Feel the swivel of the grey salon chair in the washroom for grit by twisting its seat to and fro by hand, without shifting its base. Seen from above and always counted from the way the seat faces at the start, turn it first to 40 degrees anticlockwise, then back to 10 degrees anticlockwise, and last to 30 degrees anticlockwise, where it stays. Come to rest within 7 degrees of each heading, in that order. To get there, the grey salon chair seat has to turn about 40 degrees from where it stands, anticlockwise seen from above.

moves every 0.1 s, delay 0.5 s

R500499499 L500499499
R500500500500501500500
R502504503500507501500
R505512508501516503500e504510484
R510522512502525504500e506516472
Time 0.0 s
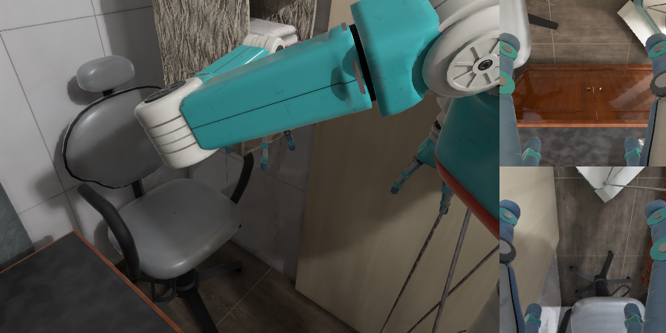C536 R606620395500600499400500490126t500427623i572500623m500572623r428500623e675584378 L513603411500600501600500509126t500573623i573500623m500427623r427500623e485552344

R517530513502531504500e507518465
R526536512502534502500e508517462
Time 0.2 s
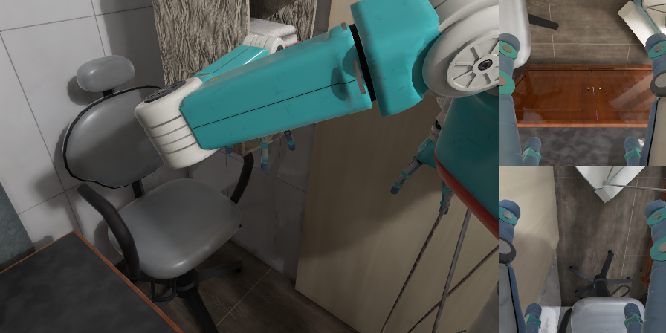C536 R606620395500600499400500490126t500427623i572500623m500572623r428500623e675584378 L513603411500600501600500509126t500573623i573500623m500427623r427500623e485552344

R532538509502533500500e508515461
R533535504503529498500e506511464
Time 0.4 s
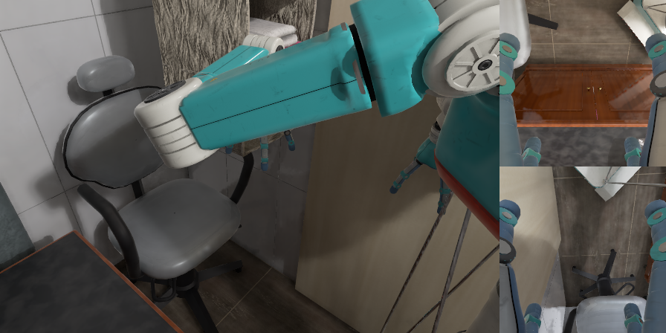C536 R606622396499600499400499498126t500427623i572500623m500572623r428500623e675584377 L513603411500600501600500509126t500573623i573500623m500427623r427500623e485552344

R529528500502522497500e504508471
R518516498501513498500e502504483
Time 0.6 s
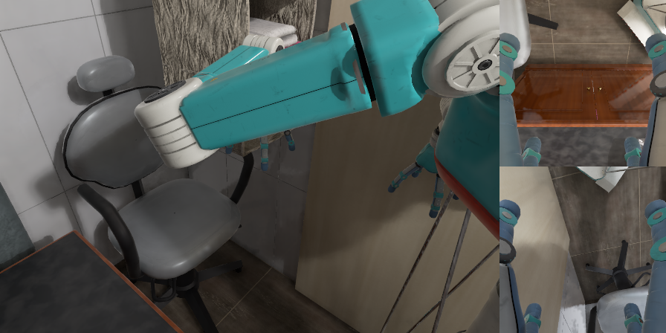C536 R609627399495600501402495518126t500427623i572500623m500572623r428500623e676588372 L513603411500600501600500509126t500573623i573500623m500427623r427500623e485552344

R507505499501505499500
R502500500
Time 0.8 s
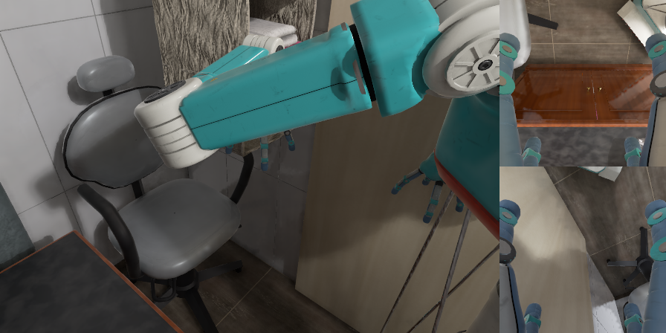C536 R615636402495600503410494543126t500427623i572500623m500572623r428500623e678591364 L513603411500600501600500509126t500573623i573500623m500427623r427500623e485552344

hold
hold
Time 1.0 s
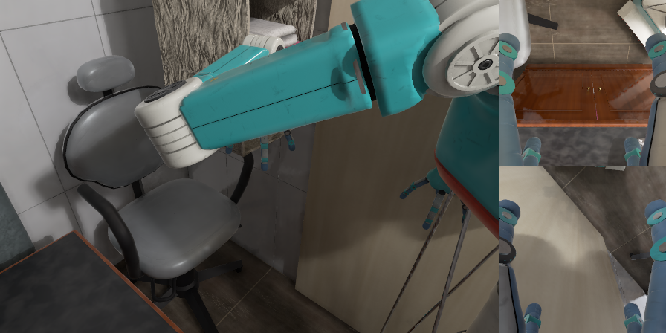C536 R622643402498600505420495560126t500427623i572500623m500572623r428500623e680594356 L513603411500600501600500509126t500573623i573500623m500427623r427500623e485552344

hold
hold
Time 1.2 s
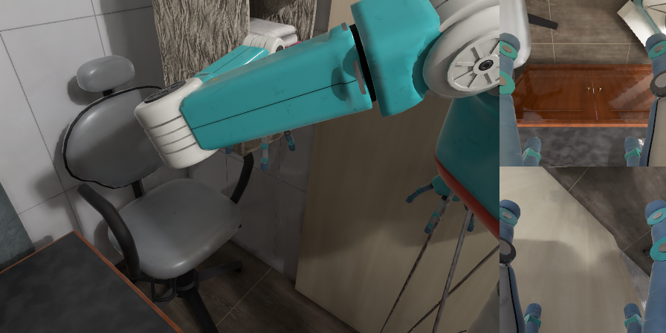C536 R625646402499600506425495566126t500427623i572500623m500572623r428500623e680595352 L513603411500600501600500509126t500573623i573500623m500427623r427500623e485552344

R500498500
hold
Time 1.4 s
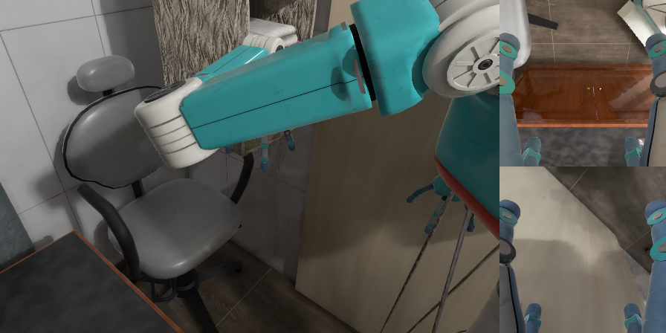C536 R625646402499600506425495566126t500427623i572500623m500572623r428500623e680595351 L513603411500600501600500509126t500573623i573500623m500427623r427500623e485552344

R500498499
hold
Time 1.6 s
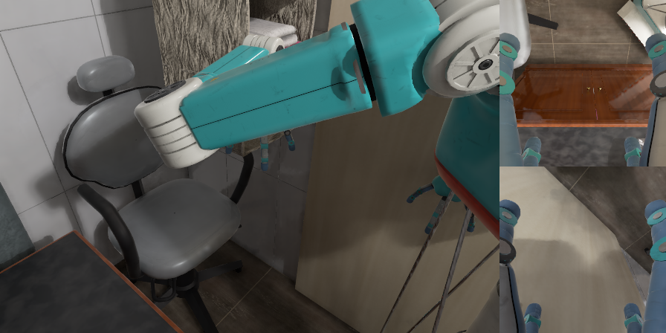C536 R625646402499600506425495566126t500427623i572500623m500572623r428500623e680595351 L513603411500600501600500509126t500573623i573500623m500427623r427500623e485552344

hold
hold
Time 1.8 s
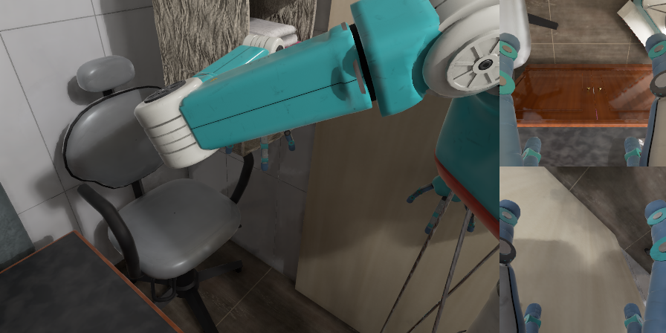C536 R625646402499600506425495566126t500427623i572500623m500572623r428500623e680595351 L513603411500600501600500509126t500573623i573500623m500427623r427500623e485552344

L488497499502500502500t500495500i495500500m500505500r505500500
L474494498504501503500
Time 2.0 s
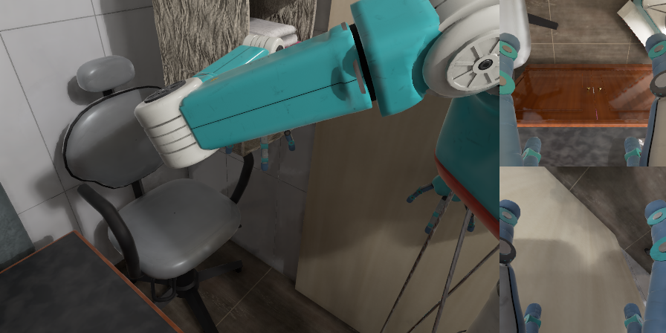C536 R625646402499600506425495566126t500427623i572500623m500572623r428500623e680595351 L513603411500600501600500509126t500573623i573500623m500427623r427500623e485552344

L460492497507502505500t500495500i495500500m500505500r505500500
L451491496509502506500t500496500i496500500m500504500r504500500
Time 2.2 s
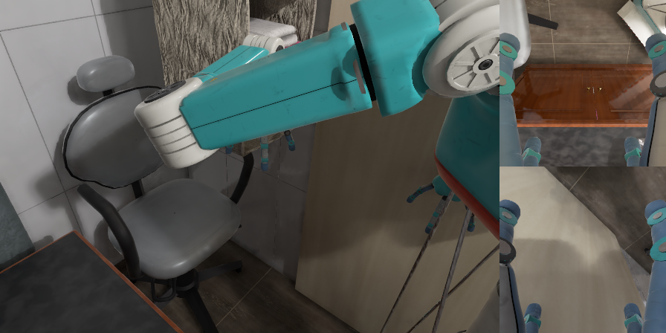C536 R625646402499600506425495566126t500427623i572500623m500572623r428500623e680595351 L513603411500600501600500509126t500573623i573500623m500427623r427500623e485552344

L447490496509502507500i496500500m500504500r504500500
L445490496509502507500t500497500
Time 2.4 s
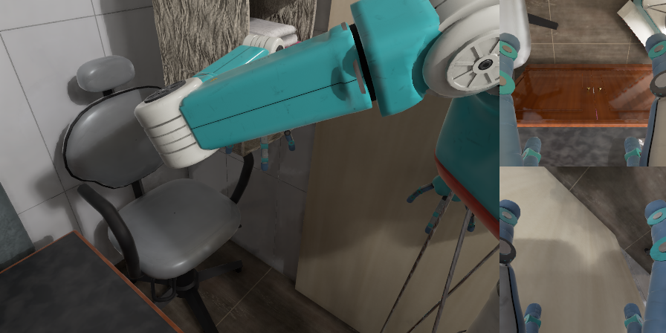C536 R625646402499600506425495566126t500427623i572500623m500572623r428500623e680595351 L512603411500600501600500509126t500573623i573500623m500427623r427500623e485552344

L446491497509502507500t500498501i495500501m500505501r505500501
L446491497509502507500t500488502i481500502m500519502r519500502
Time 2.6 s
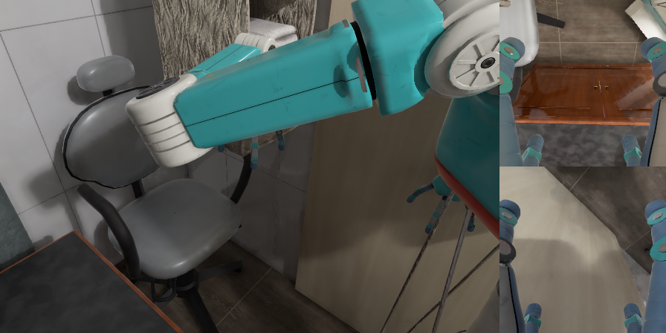C536 R625646402499600506425495566126t500427623i572500623m500572623r428500623e680595351 L505601411497600505600503508123t500568623i568500623m500432623r432500623e483550341

L447490496509502507500t500499501i496500501m500504501r504500501
L447490496509502507500t500492501i487500501m500513501r513500501
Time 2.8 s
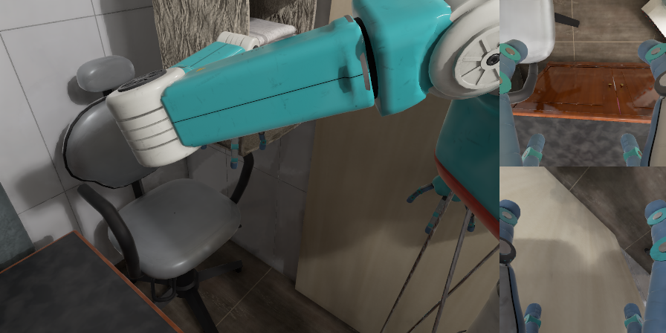C536 R625646402499600506425495566126t500427623i572500623m500572623r428500623e680595351 L494600410492599512599507507118t500566623i566500623m500434623r434500623e481546335

L446491496509502507500t500506498i510500498m500490498r490500498
L446491496509501507500
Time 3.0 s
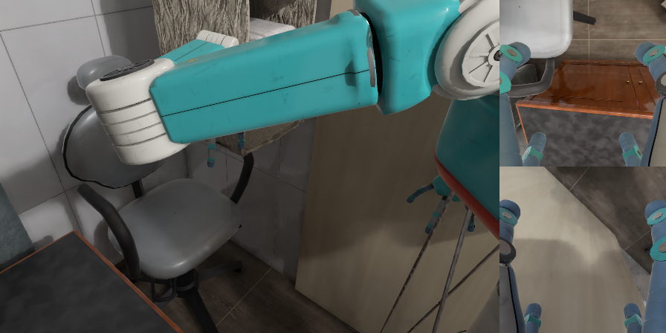C536 R625646402499600506425495566126t500427623i572500623m500572623r428500623e680595351 L482598409487598518599512506114t500564623i564500623m500436623r436500623e479541329

L446491496509501508500e500496490
L447490497509502508500e500498494
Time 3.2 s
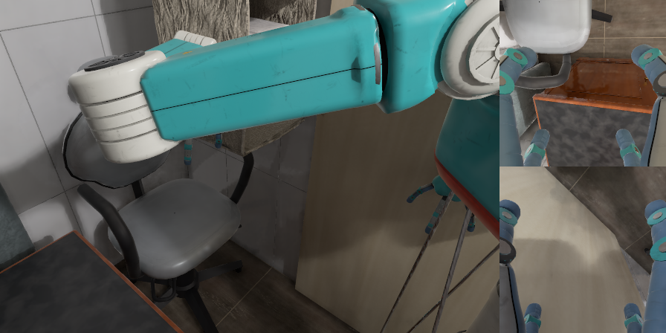C536 R625646402499600506425495566126t500427623i572500623m500572623r428500623e680595351 L470596409483595525598517505100t500558625i555500625m500445625r445500625e477537325

L447490497509502507500e501502497
L448492496509502507500e501506501
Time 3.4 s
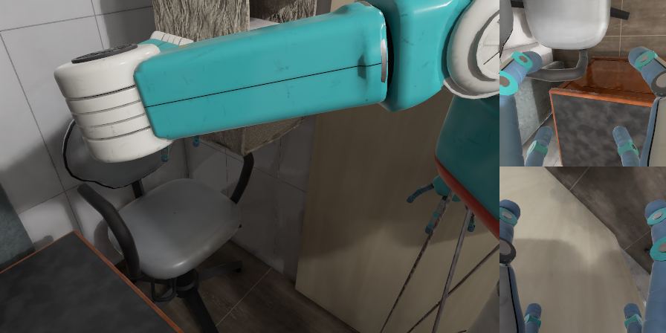C536 R625646402499600506425495566126t500427623i572500623m500572623r428500623e680595351 L459594408478592531598521505096t500557625i552500625m500448625r448500625e477535321

L458493497507502506500
R500499500 L470495498505501504500
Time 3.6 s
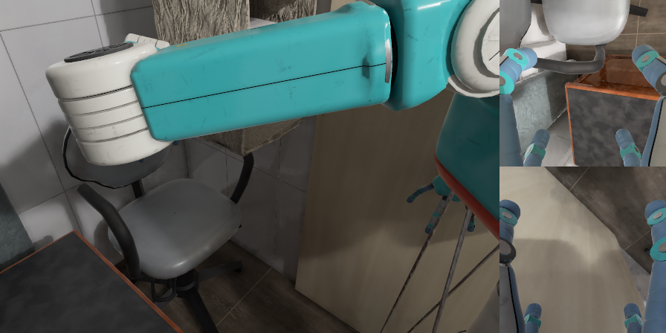C536 R625646402499600506425495566126t500427623i572500623m500572623r428500623e680595351 L447592407474589537596526506109t500562624i560500624m500440624r440500624e477534318

L485496499
L495498499501500501500
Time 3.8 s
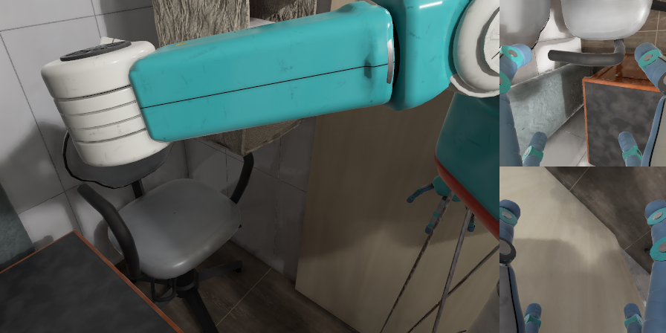C536 R625646402499600506425495566126t500427623i572500623m500572623r428500623e680595351 L435590407470585544595531506113t500563623i563500623m500437623r438500623e477533317

hold
hold
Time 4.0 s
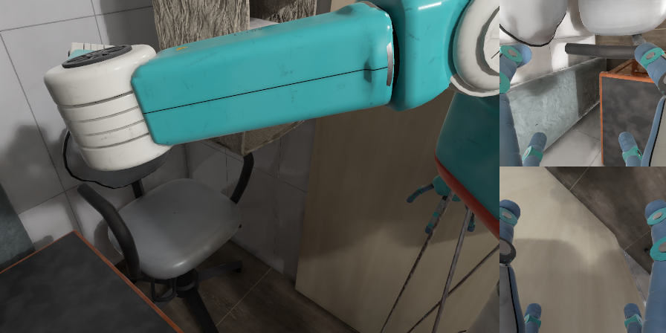C536 R625646402499600506425495566126t500427623i572500623m500572623r428500623e680595351 L424588406466580549593535507113t500564623i563500623m500437623r437500623e477534317

hold
hold
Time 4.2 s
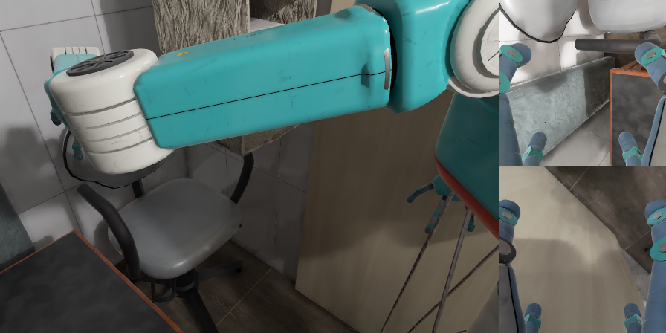C536 R625646402499600506425495566126t500427623i572500623m500572623r428500623e680595351 L419588406465578552593537507113t500564623i563500623m500437623r437500623e477536318

L501498500
hold
